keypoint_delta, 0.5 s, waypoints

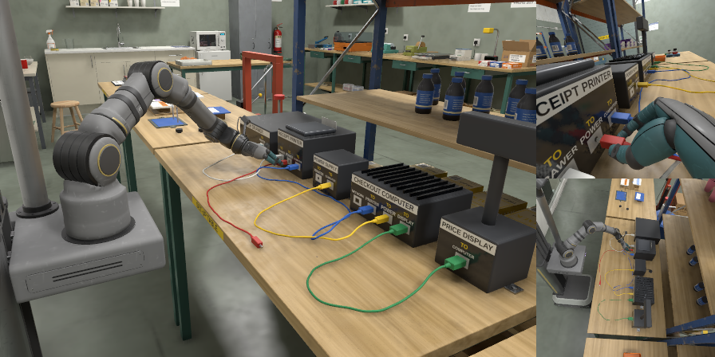R 32 405 1226, 74 59 32, 43 -6 -90, 3, tips 14 28 104, 13 49 105, 6 38 53. Base. Camera 444, 0 35 94, 100 0 0

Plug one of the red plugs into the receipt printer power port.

R508500505502499497498500505t501509497i501491497m500500500 B500500500
